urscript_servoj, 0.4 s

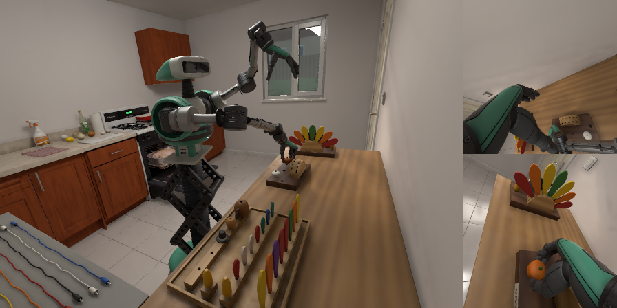R joints 94 10 -112 80 72 -39 42, 518 112 942, -3 0 -100, 75 66 -2, 34, tips 15 20 124, 23 69 125, 6 68 125, -11 43 56, -22 42 51. L joints 114 3 -57 67 61 -112 54, 491 -40 1393, 0 0 -100, -100 0 0, 96, tips 15 12 123, 21 -106 124, 4 -106 125, -13 -107 122, -28 -104 102. Torso joints 333. Base. Camera 512 -1071 1402, -25 91 -33, 97 23 -8
servoj([1.6455, 0.1730, -1.9497, 1.3941, 1.2529, -0.6771, 0.7372]) # right
rq_move(165) # right
set_thumb([0.015, 0.020, 0.124]) # right
set_index([0.023, 0.069, 0.125]) # right
set_middle([0.006, 0.068, 0.125]) # right
set_ring([-0.011, 0.043, 0.056]) # right
set_little([-0.022, 0.042, 0.051]) # right
servoj([1.9931, 0.0465, -0.9873, 1.1655, 1.0689, -1.9538, 0.9412]) # left
rq_move(0) # left
set_thumb([0.015, 0.012, 0.123]) # left
set_index([0.021, -0.106, 0.124]) # left
set_middle([0.004, -0.106, 0.125]) # left
set_ring([-0.013, -0.107, 0.122]) # left
set_little([-0.028, -0.104, 0.102]) # left
set_torso([0.333])
set_base([0.000, 0.000, 0.0000])

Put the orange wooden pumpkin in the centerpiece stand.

servoj([1.6273, 0.1669, -1.9551, 1.3795, 1.2375, -0.6663, 0.7408]) # right
rq_move(205) # right
set_thumb([0.017, 0.037, 0.120]) # right
set_index([0.022, 0.059, 0.123]) # right
set_middle([0.006, 0.060, 0.122]) # right
set_ring([-0.010, 0.043, 0.056]) # right
set_base([0.000, 0.000, 0.0001])
